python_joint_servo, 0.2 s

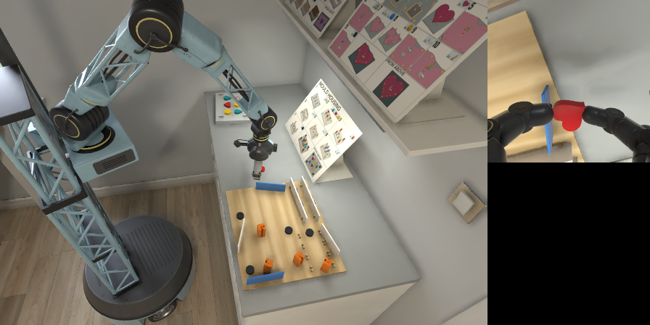R joints 53 42 25 111 -30 34 -53, 580 -338 88, 1 1 -100, 71 70 1, 33, tips 0 -30 158, 30 110 168, 0 26 160, -30 110 169. Torso joints 599. Camera 50 -967 966, 41 57 -71, 82 -57 1
arm.servo_j([0.927, 0.730, 0.442, 1.931, -0.519, 0.587, -0.924])
arm.gripper.move(0.033)
arm.move_thumb(0.000, -0.030, 0.158)
arm.move_index(0.030, 0.110, 0.168)
arm.move_middle(0.000, 0.026, 0.160)
arm.move_ring(-0.030, 0.110, 0.169)
torso.move(0.599)

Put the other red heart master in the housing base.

arm.servo_j([0.840, 0.728, 0.472, 1.946, -0.552, 0.590, -0.906])
arm.gripper.move(0.018)
arm.move_thumb(0.000, -0.028, 0.157)
arm.move_index(0.030, 0.109, 0.169)
arm.move_middle(0.000, 0.023, 0.159)
arm.move_ring(-0.030, 0.109, 0.169)
torso.move(0.598)
